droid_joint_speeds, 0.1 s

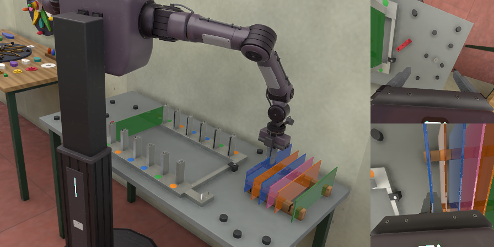R joints 78 88 -126 83 -43 4 -78, 292 -576 101, 0 0 -100, -25 -97 0, 4. L joints 113 76 -128 116 -74 -2 126, 384 356 267, 0 0 -100, 3 100 0, 110. Torso joints 869. Base. Camera -1063 -899 891, 80 42 -44, 48 -87 6

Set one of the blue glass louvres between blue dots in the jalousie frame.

[0.29, 0.48, 0.48, 0.38, -0.77, -0.22, -0.21, 1.00, 0.00, -0.01, 0.00, -0.01, 0.00, 0.00, 0.00, 0.00, 0.000, 0.000, 0.000, 0.00]
